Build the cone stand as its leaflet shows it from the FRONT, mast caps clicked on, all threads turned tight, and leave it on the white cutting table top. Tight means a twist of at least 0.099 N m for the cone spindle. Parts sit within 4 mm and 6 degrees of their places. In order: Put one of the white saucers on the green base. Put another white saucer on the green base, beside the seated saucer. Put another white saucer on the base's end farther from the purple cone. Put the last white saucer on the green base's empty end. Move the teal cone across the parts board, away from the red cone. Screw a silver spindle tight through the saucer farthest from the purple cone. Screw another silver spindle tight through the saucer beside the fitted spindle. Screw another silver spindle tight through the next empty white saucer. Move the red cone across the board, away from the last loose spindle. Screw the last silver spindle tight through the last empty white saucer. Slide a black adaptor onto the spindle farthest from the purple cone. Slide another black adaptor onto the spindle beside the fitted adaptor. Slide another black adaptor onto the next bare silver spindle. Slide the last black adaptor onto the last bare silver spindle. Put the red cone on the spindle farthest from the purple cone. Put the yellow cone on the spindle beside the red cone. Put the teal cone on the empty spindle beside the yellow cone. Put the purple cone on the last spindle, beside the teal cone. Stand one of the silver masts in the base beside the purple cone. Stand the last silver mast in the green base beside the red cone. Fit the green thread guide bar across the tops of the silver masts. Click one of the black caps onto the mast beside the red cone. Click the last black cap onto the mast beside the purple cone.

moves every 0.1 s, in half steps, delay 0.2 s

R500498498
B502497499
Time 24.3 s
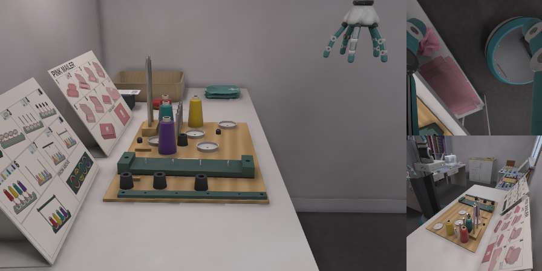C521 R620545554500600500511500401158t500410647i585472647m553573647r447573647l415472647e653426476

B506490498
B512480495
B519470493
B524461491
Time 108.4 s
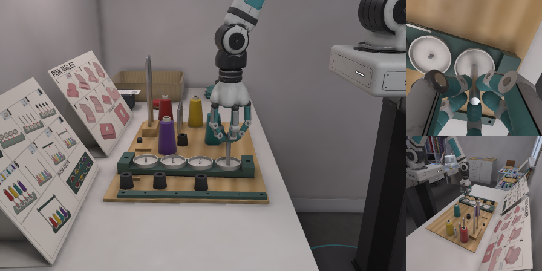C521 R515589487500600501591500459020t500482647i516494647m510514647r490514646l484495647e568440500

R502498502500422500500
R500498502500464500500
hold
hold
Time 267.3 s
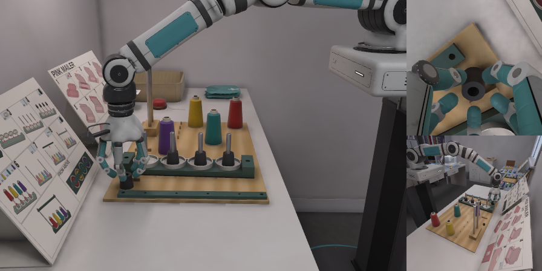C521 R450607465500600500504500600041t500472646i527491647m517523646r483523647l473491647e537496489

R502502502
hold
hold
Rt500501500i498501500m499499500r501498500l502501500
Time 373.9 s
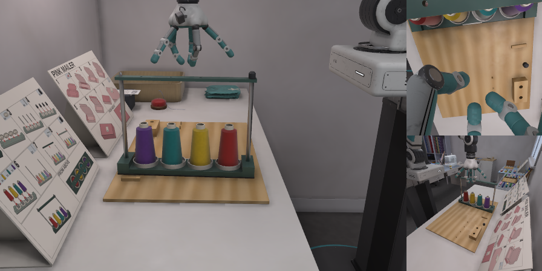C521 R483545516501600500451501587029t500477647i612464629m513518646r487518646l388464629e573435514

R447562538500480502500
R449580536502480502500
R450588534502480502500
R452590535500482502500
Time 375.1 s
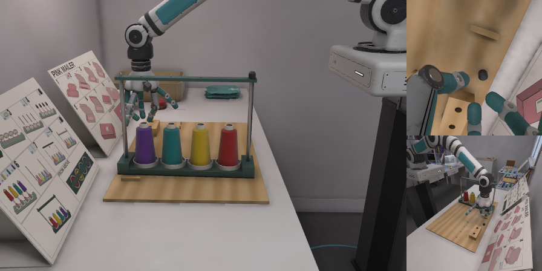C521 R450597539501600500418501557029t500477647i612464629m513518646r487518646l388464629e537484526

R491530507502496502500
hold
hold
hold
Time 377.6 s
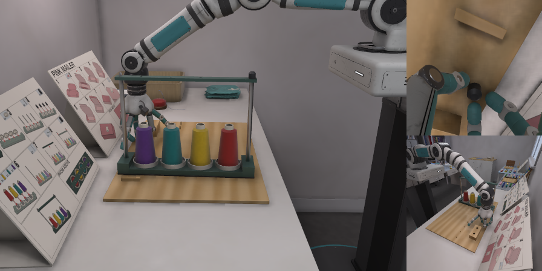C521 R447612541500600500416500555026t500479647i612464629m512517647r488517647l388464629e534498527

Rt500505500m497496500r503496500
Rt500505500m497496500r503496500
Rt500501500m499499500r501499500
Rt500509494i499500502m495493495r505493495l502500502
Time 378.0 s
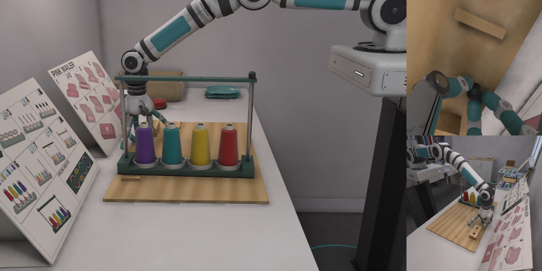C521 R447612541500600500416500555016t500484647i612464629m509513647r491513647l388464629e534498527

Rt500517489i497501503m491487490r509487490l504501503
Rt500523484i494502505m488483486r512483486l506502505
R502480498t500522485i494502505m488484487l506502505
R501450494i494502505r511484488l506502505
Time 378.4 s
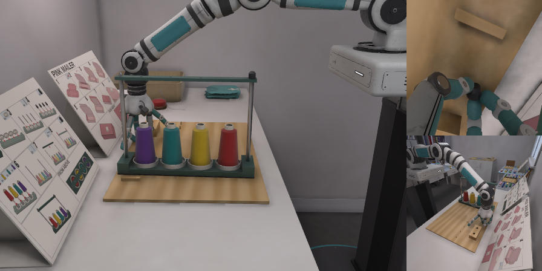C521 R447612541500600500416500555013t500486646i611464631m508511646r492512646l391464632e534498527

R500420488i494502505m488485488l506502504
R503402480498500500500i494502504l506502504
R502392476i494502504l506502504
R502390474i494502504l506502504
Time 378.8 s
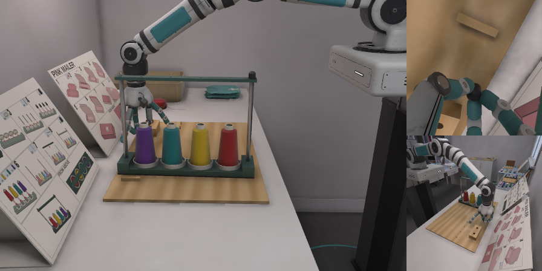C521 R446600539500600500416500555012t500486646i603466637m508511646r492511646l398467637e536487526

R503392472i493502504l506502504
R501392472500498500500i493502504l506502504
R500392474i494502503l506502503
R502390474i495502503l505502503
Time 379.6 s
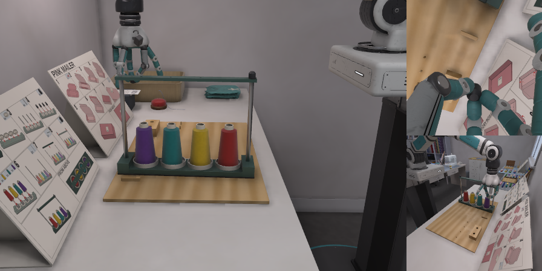C521 R446554527499600500416499554012t500486646i590471645m508511646r492511646l410471645e546463519

R500448423
R500468411500498500500
R500486403
R502498403
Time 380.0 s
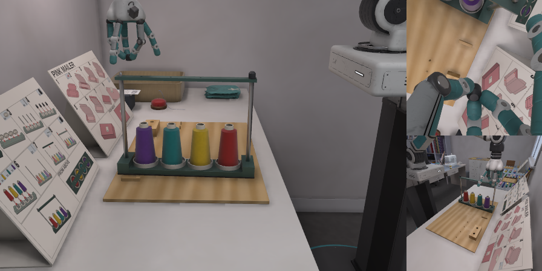C521 R446539513500600500416500554012t500486646i589471645m508511646r492511646l410471645e547460512

R501510417
R500522439498498500500
R502524466
R502512488
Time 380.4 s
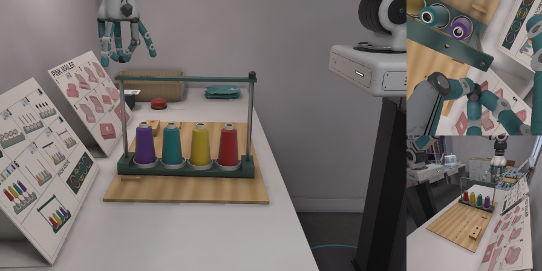C521 R446540494500600500415500553012t500486646i589471645m508511646r492511646l410471645e546463504

hold
hold
hold
hold
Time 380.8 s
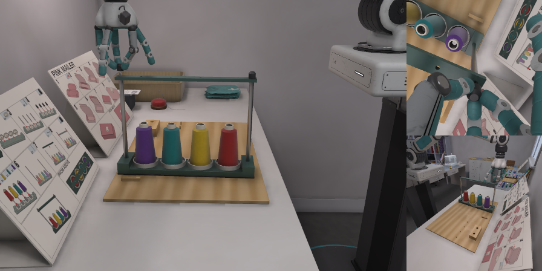C521 R445543491500600500415500553012t500486646i589471645m508511646r492511646l410471645e546464504

hold
R503498505
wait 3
R502498502
R501498504
R501502506
R501506504
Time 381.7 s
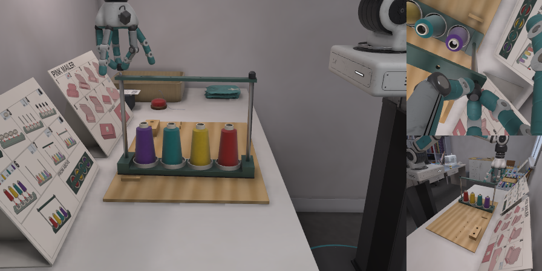C521 R445543491500600500415500553012t500486646i589471645m508511646r492511646l410471645e546464504

R502508502
R502508502
R502506502
R504508503
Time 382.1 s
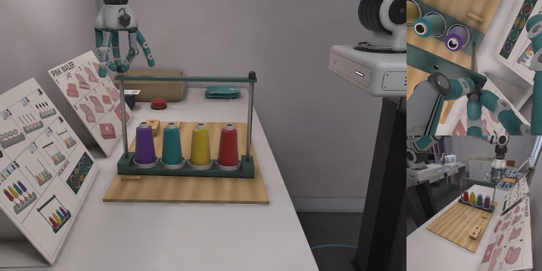C521 R445544491500600500415500553012t500486646i589471645m508511646r492511646l410471645e545464504

R504512503
R502514502
R502498502
hold
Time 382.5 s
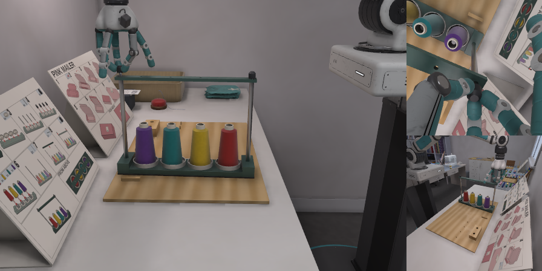C521 R445545491499600499415500553012t500487645i589471645m508512646r492512646l410471645e545465504

hold
hold
hold
hold
hold
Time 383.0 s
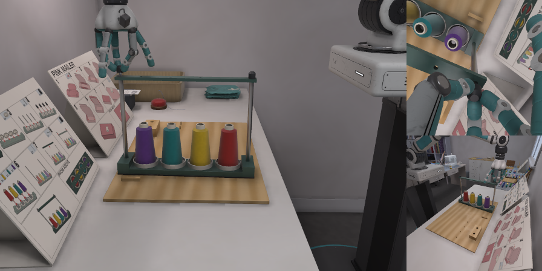C521 R445544491500600500415500553012t500487645i589471645m508512646r492512646l410471645e545465504

R504496503
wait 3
R504498501
R504500501
R502504502
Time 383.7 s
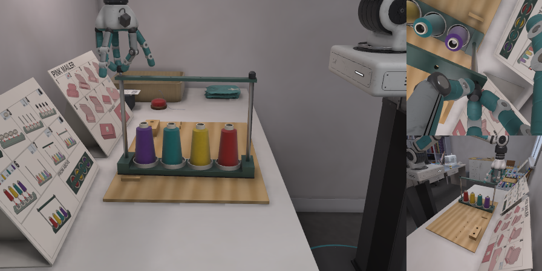C521 R445544491500600500415500553012t500487645i589471645m508512646r492512646l410471645e545464504

R502506502
R502508502
R504512503
R504514503
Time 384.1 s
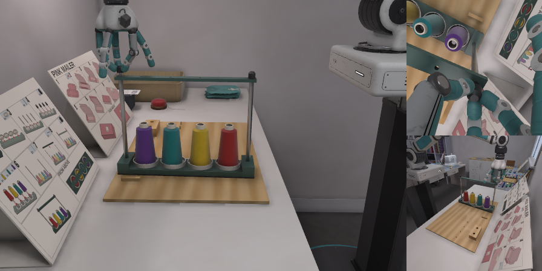C521 R445545491500600499415500553012t500487645i589471645m508512646r492512646l410471645e545464504

R502498502
hold
hold
hold
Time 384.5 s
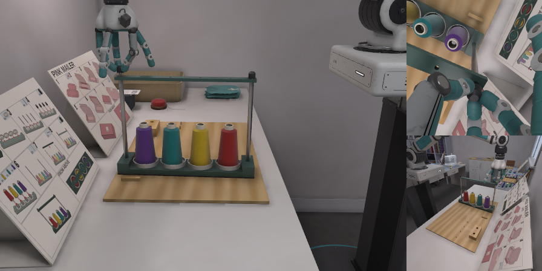C521 R445545491500600499415500553012t500487645i589471645m508512646r492512646l410471645e545465504

hold
Rt500520487m489483488r512484488
hold
R504498503
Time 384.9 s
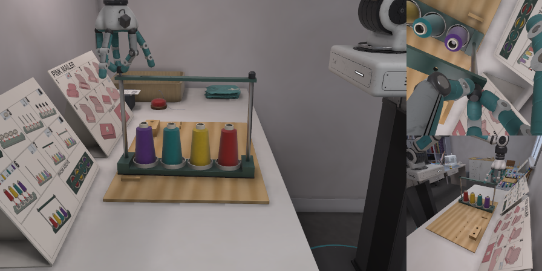C521 R445545491500600500415500553012t500487645i589471645m508512646r492512646l410471645e545464504

R504494503
R504490503
hold
R501498504m487484488r511483488
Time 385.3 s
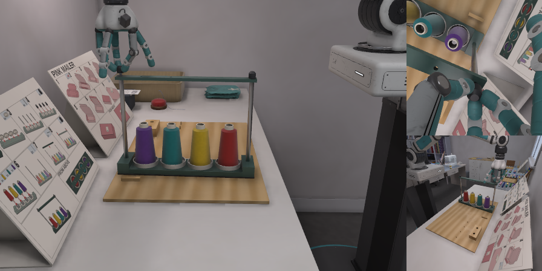C521 R445544491500600500415500553012t500487646i589471645m509511646r492512646l410471645e545464504

R501500504
R503502505
R504504503
R502506502
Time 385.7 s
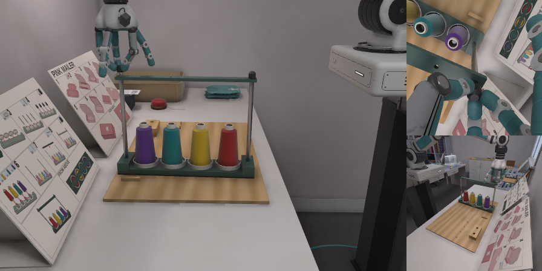C521 R445544492500600500415500553012t500487646i589471645m508512646r492512646l410471645e545464504

R502508502
R502510502
R504514503
R502498502
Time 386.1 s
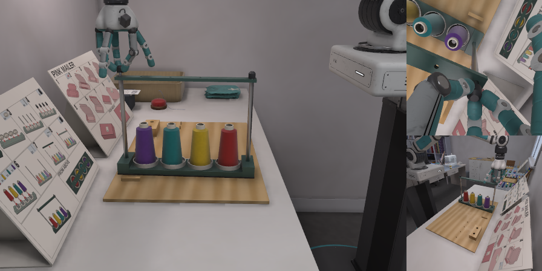C521 R445545492500600499415500553012t500487645i589471645m508512646r492512646l410471645e545464504

hold
hold
hold
hold
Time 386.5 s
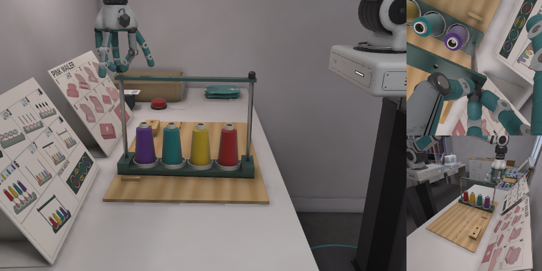C521 R445544492500600500415500553012t500487645i589471645m508512646r492512646l410471645e545465504

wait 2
R504498501
hold
R504496503
hold
R504498503
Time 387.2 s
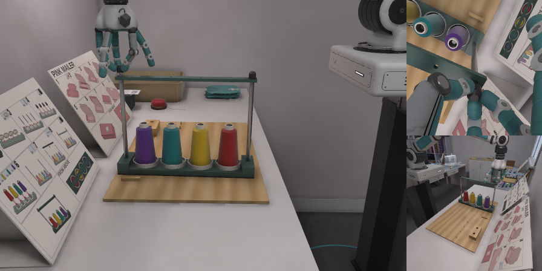C521 R445544492500600500415500553012t500487645i589471645m508512646r492512646l410471645e545464504

R504500503
R502502502
R502506502
R502508502m487483487r512483487
R504512503
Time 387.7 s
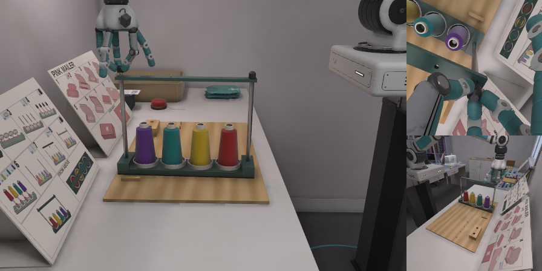C521 R445544492500600500415500553012t500487645i589471645m508512646r492512646l410471645e545464504

R504514503
R502498502
hold
hold
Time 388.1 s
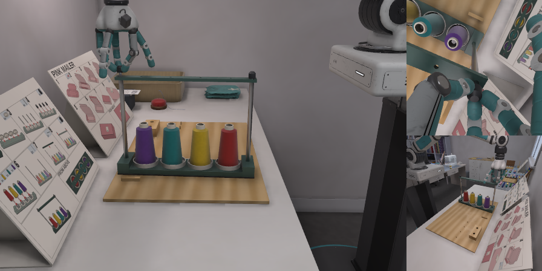C521 R445545492499600499415500553012t500487645i589471645m508512646r492512646l410471645e545465504

hold
hold
hold
hold
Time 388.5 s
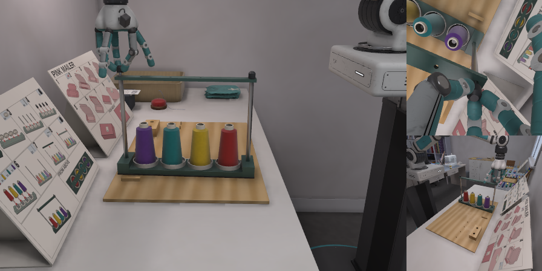C521 R445544492500600500415500553012t500487646i589471645m508512646r492512646l410471645e545465504

R504498503
R504496503
hold
R502496502
R502498502
R502500502t501519488
R502502502
R502504502
R504508503
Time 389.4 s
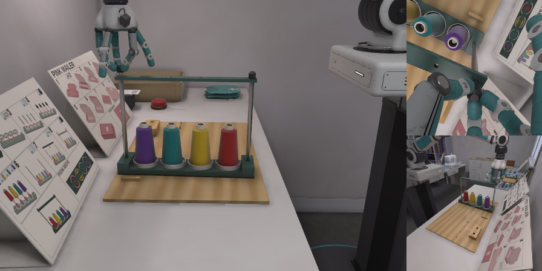C521 R445544492500600500415500553012t500487646i589471645m508512646r492512646l410471645e545465504

R504510503
R502514502
R502498502
hold
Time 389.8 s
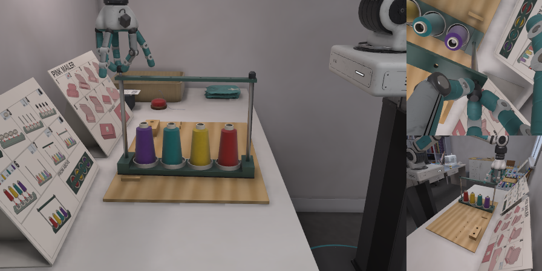C521 R445545492499600499415500553012t500487646i589471645m508512646r492512646l410471645e545465504

hold
hold
hold
hold
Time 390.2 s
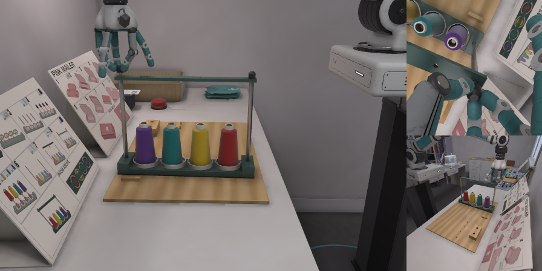C521 R445544492500600500415500553012t500486646i589471645m508511646r492511646l410471645e545465504

hold
R504496503
R502494502
hold
R502498502
R504500503
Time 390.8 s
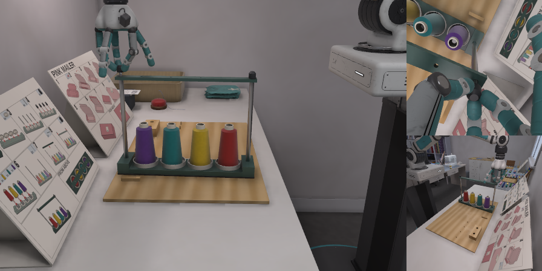C521 R445544492500600500415500553012t500486646i589471645m508511646r492511646l410471645e545465504

R504502503
R502504500
R502508500
R502510502
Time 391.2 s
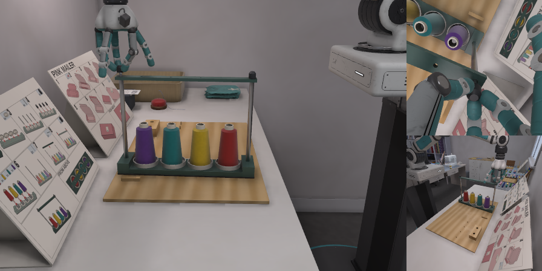C521 R445544492500600500415500553012t500486646i589471645m508511646r492511646l410471645e545465504

R502512502
R502498502
hold
hold
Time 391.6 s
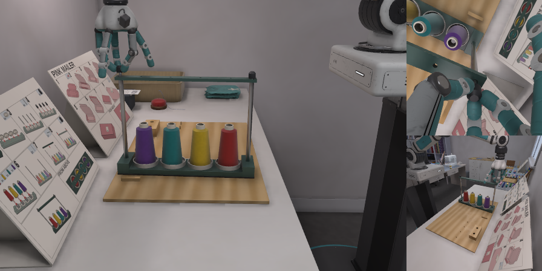C521 R445545492500600499415500553012t500486646i589471645m508511646r492511646l410471645e545465504

hold
hold
hold
hold
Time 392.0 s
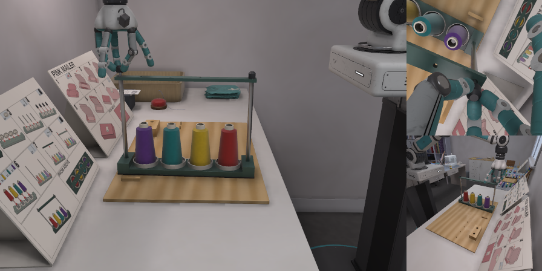C521 R445544492500600500415500553012t500486646i589471645m508511646r492511646l410471645e545465504

R504498503
R504496503
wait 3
R502500502
R502504502
R504506503
R504508503
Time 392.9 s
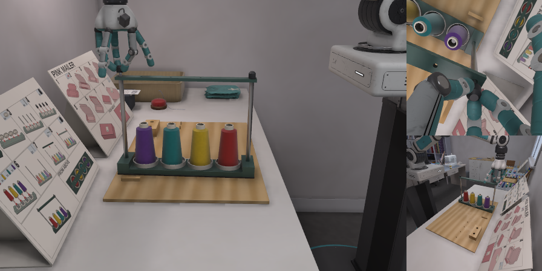C521 R445544492500600500415500553012t500486646i589471645m508511646r492511646l410471645e545465504

R502512502
R502514502
R502498502
Rt501520487r511484488
